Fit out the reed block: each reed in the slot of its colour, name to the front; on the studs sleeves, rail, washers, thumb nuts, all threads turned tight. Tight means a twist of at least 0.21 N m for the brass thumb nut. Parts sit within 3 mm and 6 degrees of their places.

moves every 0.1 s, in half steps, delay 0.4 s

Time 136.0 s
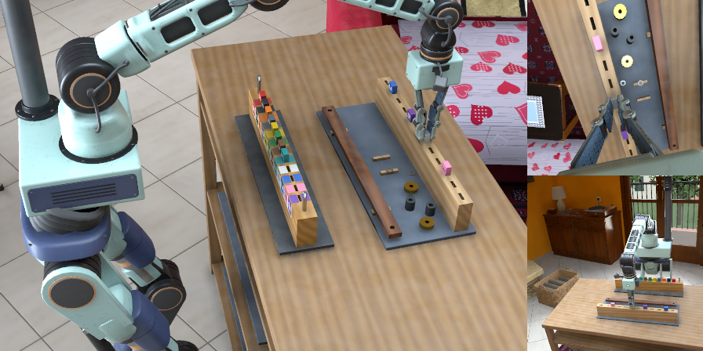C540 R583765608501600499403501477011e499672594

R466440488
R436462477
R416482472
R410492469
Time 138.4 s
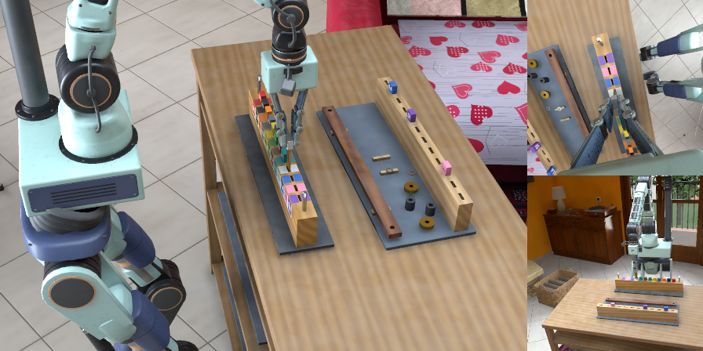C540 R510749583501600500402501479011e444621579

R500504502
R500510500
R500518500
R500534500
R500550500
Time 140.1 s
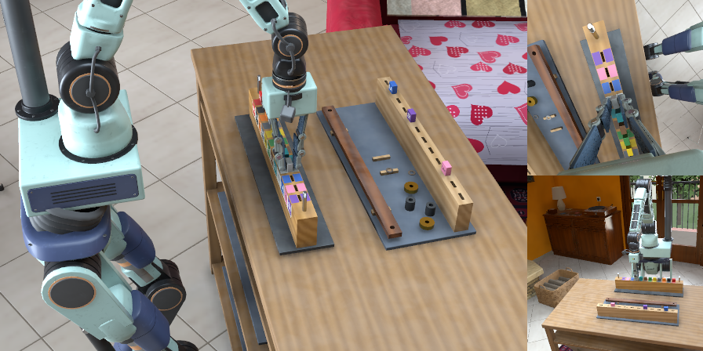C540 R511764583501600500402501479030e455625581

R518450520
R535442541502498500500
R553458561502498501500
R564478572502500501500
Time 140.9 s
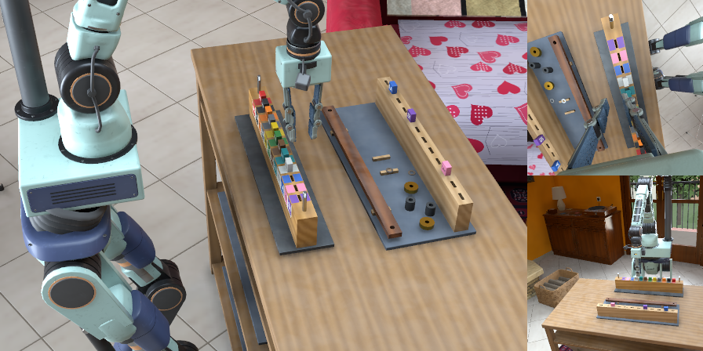C540 R521751596501600501402501479030e454625584

R569502577504500499500
R569500577506500499500
R570500579
R572500581504500499500
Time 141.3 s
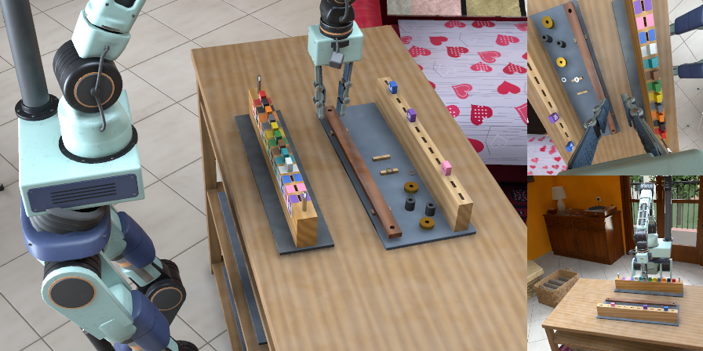C540 R537750613499600503403500478030e466633592

R570500581504498499500
R570502579506498499500
R569510577506500499500
R567520576504500499500
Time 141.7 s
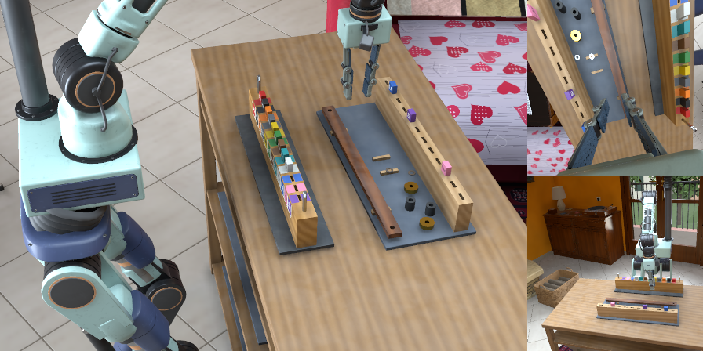C540 R550750629499600506403500478030e474641598

R555544562504500499500
R540562543
R522558521
R508544506
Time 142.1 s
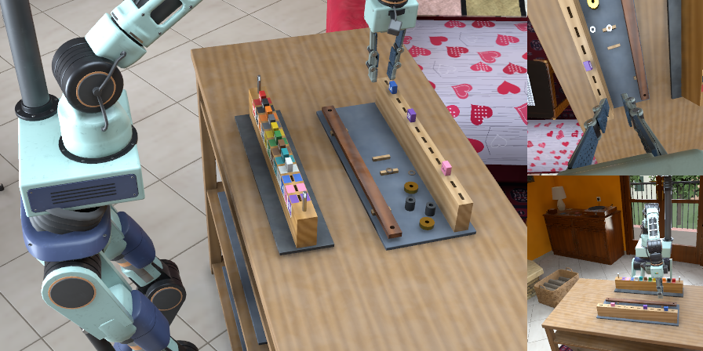C540 R567752648498600508403500477030e489664608

R502522500
hold
hold
R500500500502500500478
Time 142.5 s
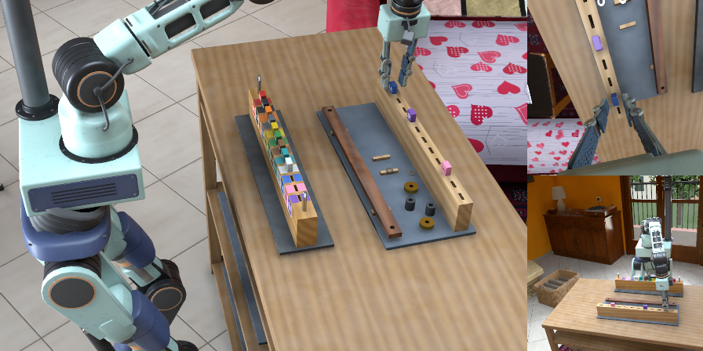C540 R572763654498600509403500477030e495677611

hold
hold
hold
hold
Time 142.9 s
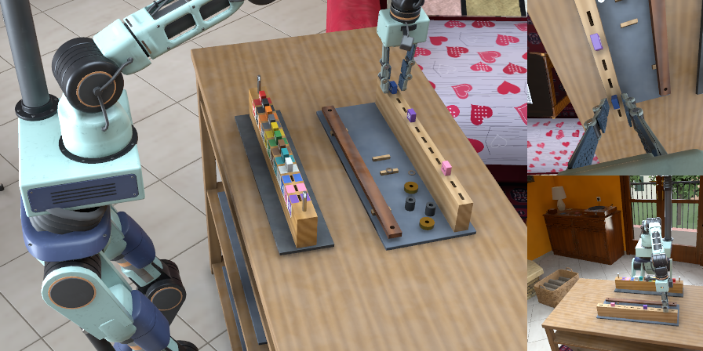C540 R572765654499599510403501477030e495677611

hold
R500494500
R500472500500500500496
R500444500
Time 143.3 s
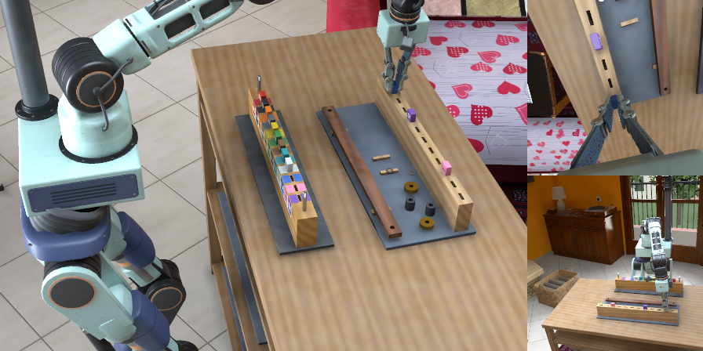C540 R572765654499599511403501477011e495677611

R500426500
R497420497
R487420481
R472426462e467424484
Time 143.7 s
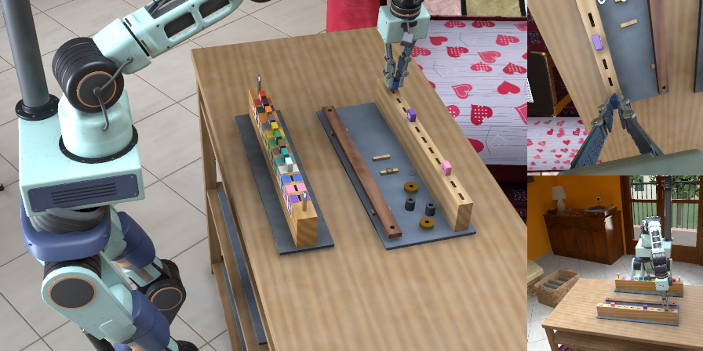C540 R572759654499599511403502477011e494675610

R454454440e452404473
R439482425
R435498415
R433500414
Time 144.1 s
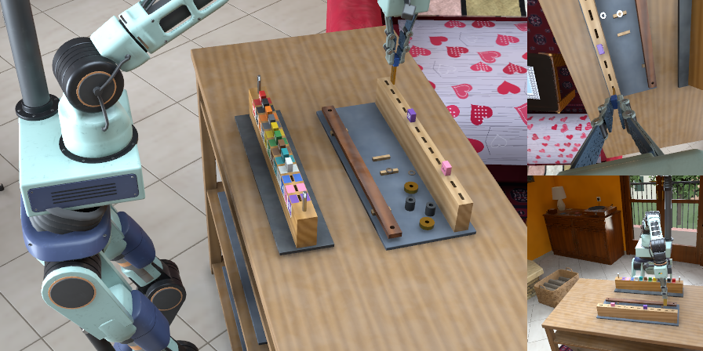C540 R569742650499599511403502477011e489663608

R433500414
R435500415
R435500415497502503500
R433500416
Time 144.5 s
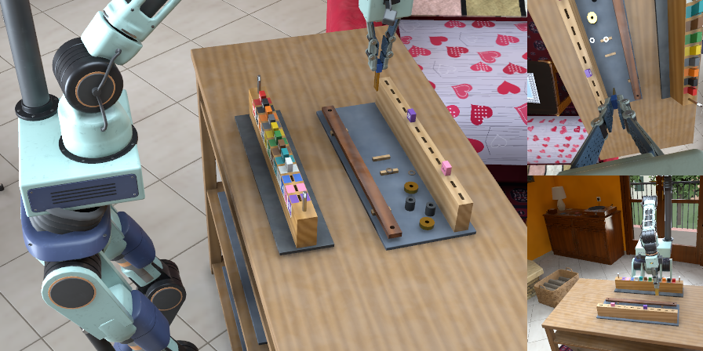C540 R556740632500599511403502477011e477643598

R434500418
R435500415
R438500417
R438500417500502500500
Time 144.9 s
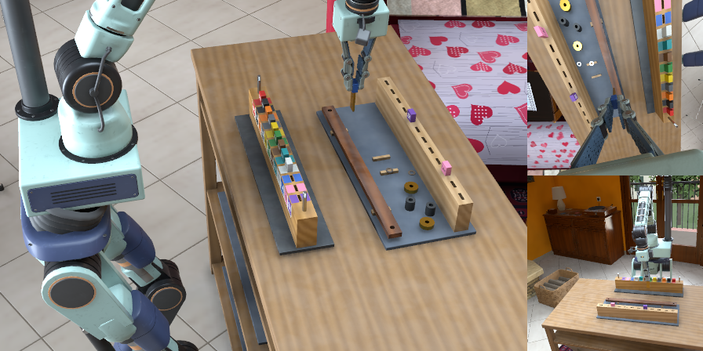C540 R541740614499599510402502478011e465632589

R435500413
R436502417
R439516423499500502500
R447532431
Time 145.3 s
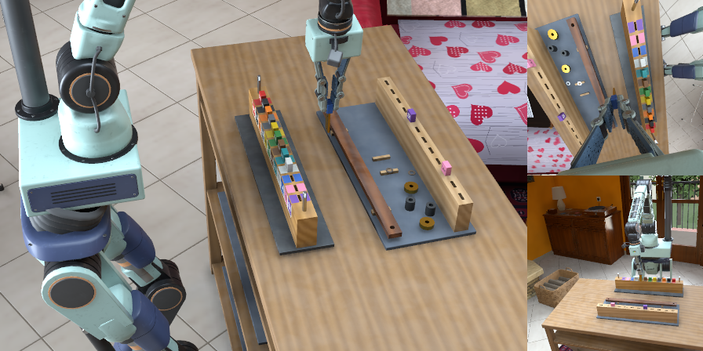C540 R527740595500599511402502479011e453624580

R468542456
R487542483
R497528497
R500508500
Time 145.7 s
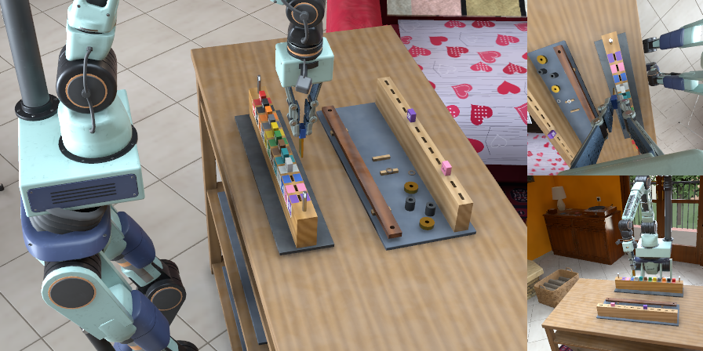C540 R515743579500599511402502479011e445621576

hold
hold
R500504500
R500510498
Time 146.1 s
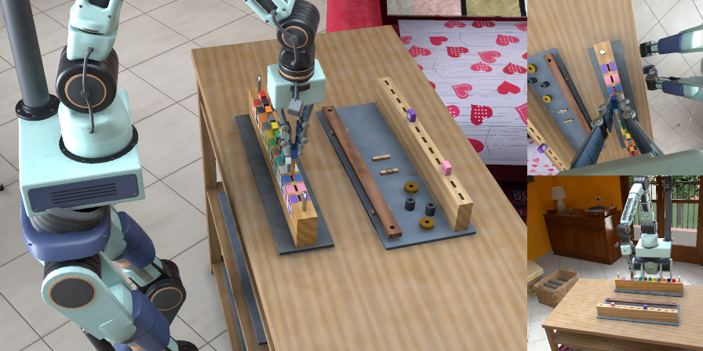C540 R512750575499599510402501479011e448622574

R500514498
R500518500
R500534500
R500548500
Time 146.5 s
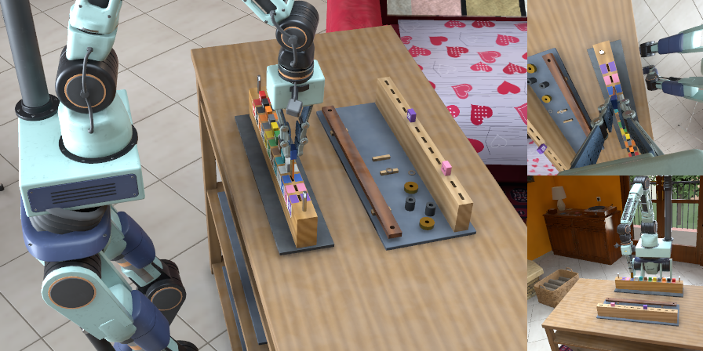C540 R512751575499599510402501479011e448622574

R500552500
R500546500
R500526500e520510507
R500508500
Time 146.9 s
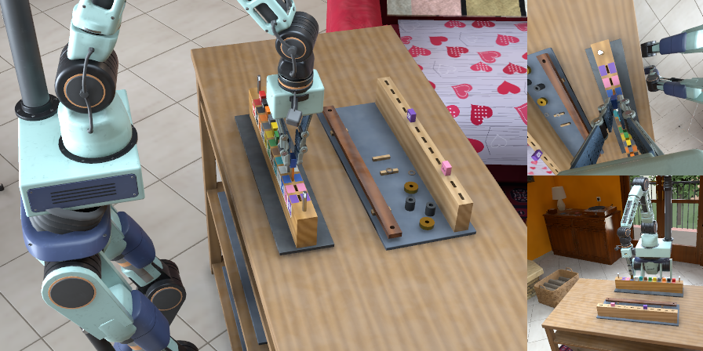C540 R512757575499599510402501479011e451623575

hold
hold
R500504500500500500519
hold
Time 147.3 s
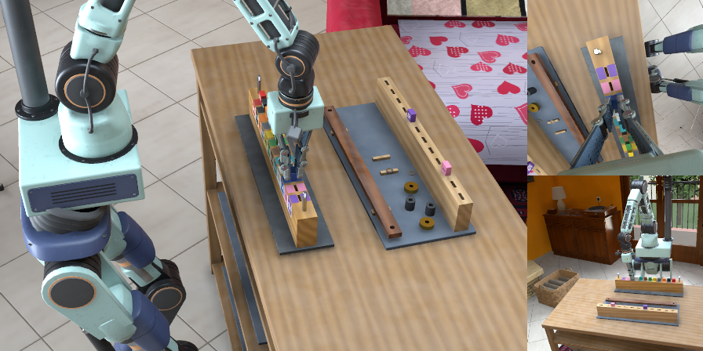C540 R512764575499599510402501479011e458626575

hold
hold
hold
hold
R500490500
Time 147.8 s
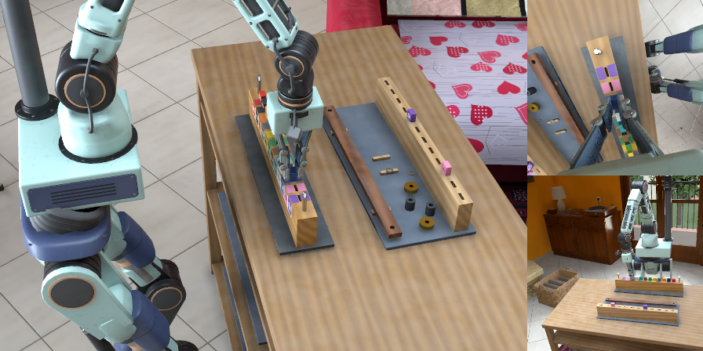C540 R512765575499599510402502479017e458626575

R500474500
R504450501
R513426501
R533426502498500500500
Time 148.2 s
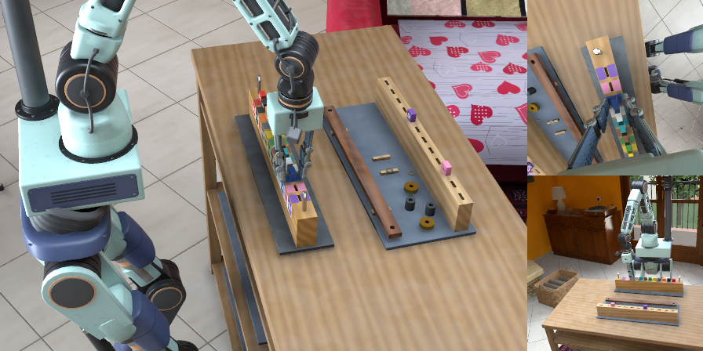C540 R512765575499599510402501479030e458626575

R563446505
R586470507496500501500
R597488506496498501500
R599498508496498499500
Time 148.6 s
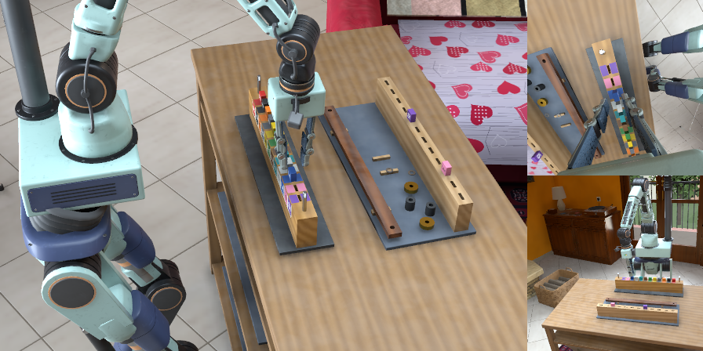C540 R514752575500599510402502479030e450623575

R602502505
R600502505497500497500
R600500505497500497500
R599500508495498497500
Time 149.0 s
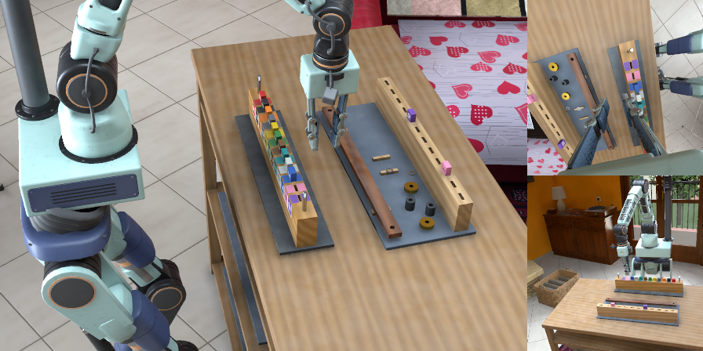C540 R533746577499600507402501478030e463629578

R601502507e568562516
R601502507497500497500
R600500505495500497500
R596510504495498497500
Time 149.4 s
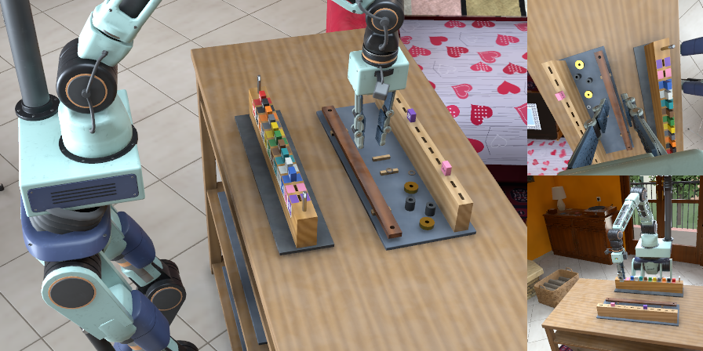C540 R555745578500600504403501478030e478640579

R592530505497498497500
R569554503
R540574502499500496500
R517574502
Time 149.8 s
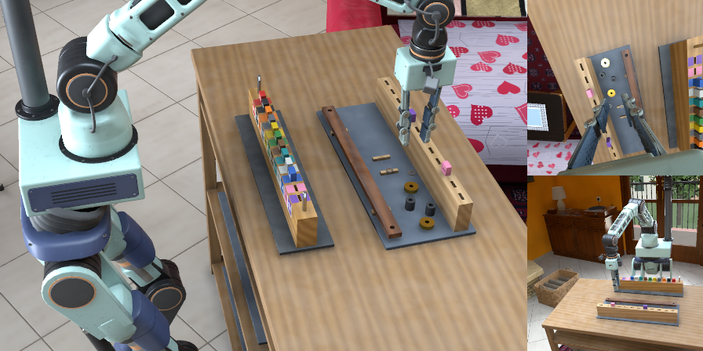C540 R574745579500600501403500477030e490653581

R507558502
R502534500
R500514498
hold
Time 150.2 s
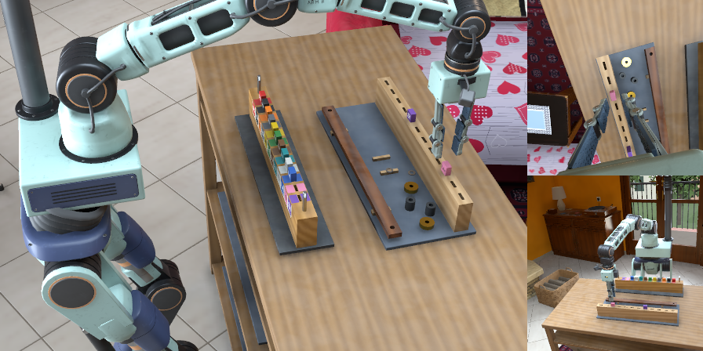C540 R589759580500600499403500476030e503675581

hold
hold
R502502500500500500478
hold
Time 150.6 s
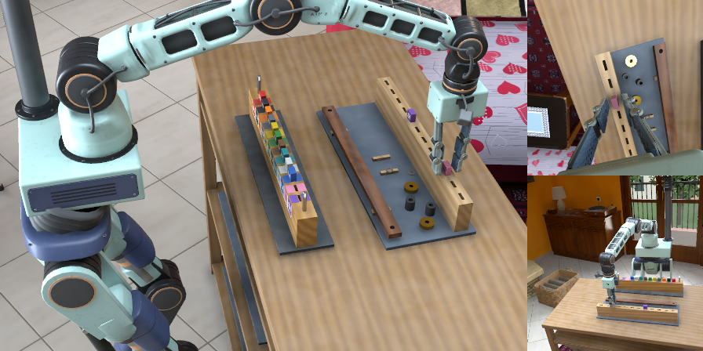C540 R590765580501600499403501476030e503676581

R500500500
hold
hold
hold
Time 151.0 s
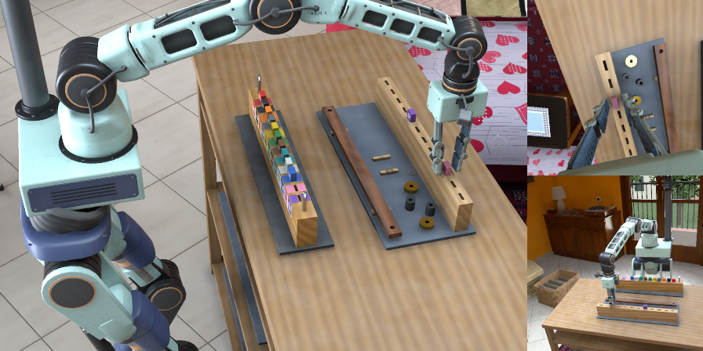C540 R590765580502600500403501476025e503677581

R500484500500500500496
R500458500
R500434500
R498426500
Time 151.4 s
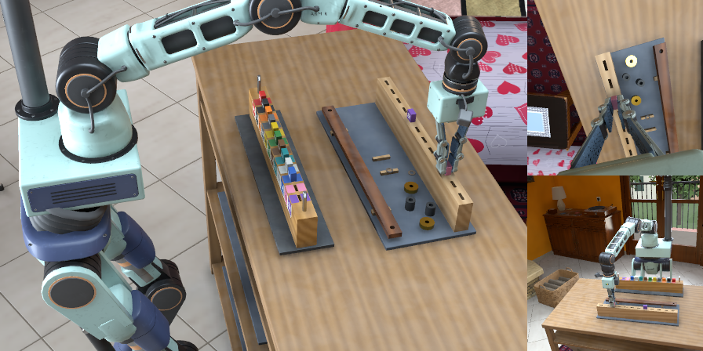C540 R590765580502600500403501476011e503676581

R481434497
R448454491
R420472487
R405486485500502502500e432402509
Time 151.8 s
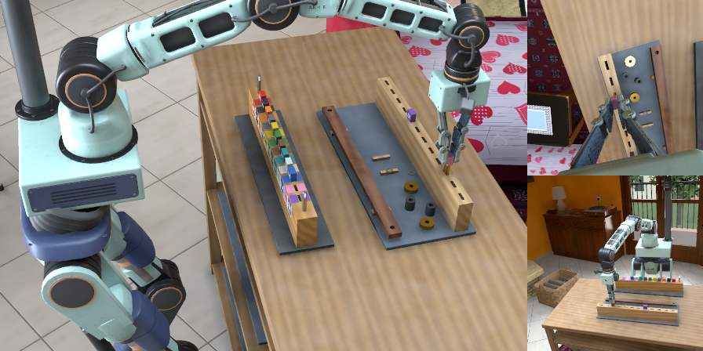C540 R590757580502600500403502476011e502673581

R401494484
R401500486
R401500484499502502500
R403500485
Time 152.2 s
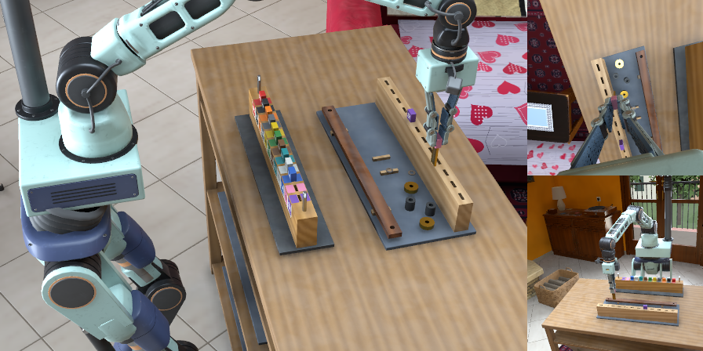C540 R577746578502600500403502476011e489651581

R403500485
R401502486
R403500485
R401500486500502502500
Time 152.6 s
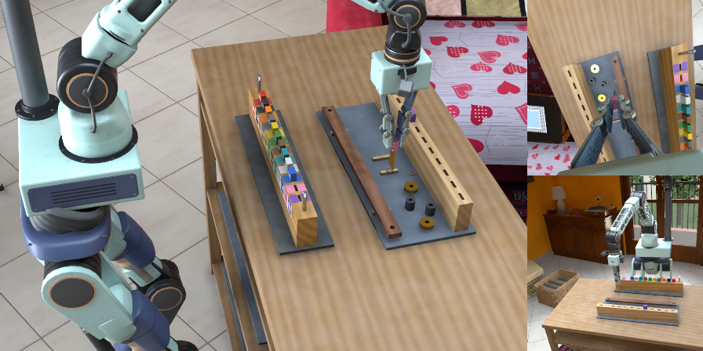C540 R556746575502600500402502478011e474636580

R405504485
R407510484
R422516487
R448520491
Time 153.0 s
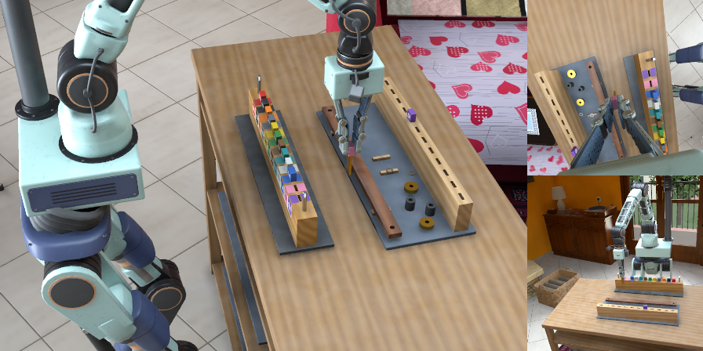C540 R534746571502600500402502478011e458626578

R472518495
R489510499
hold
hold
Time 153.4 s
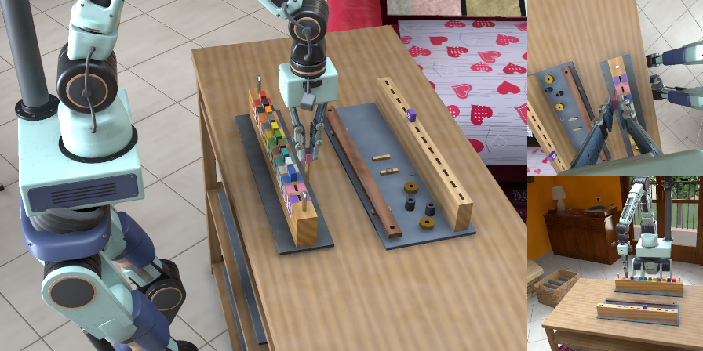C540 R517748569502600500402502479011e449622576

hold
R502504500
R502508500
R500514500
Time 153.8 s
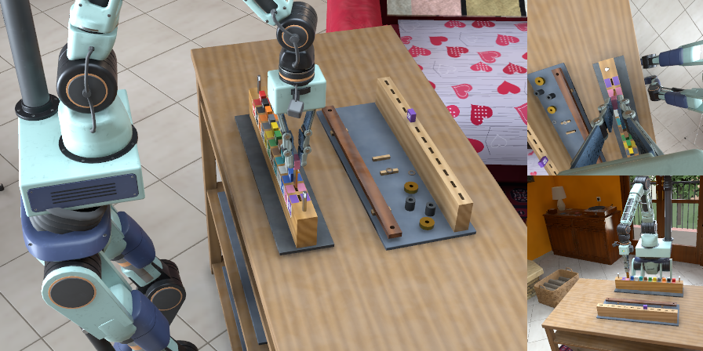C540 R513751568501600500402501479011e448622576

R500518500
R500532500
R500546500
R500550500
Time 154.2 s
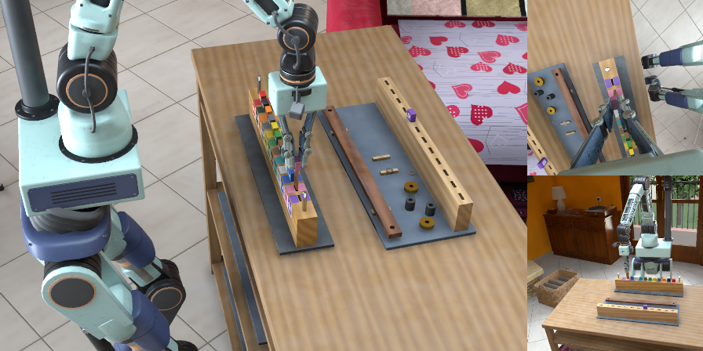C540 R514752568501600500402501479011e449622576

R500544500
R500526500
hold
hold
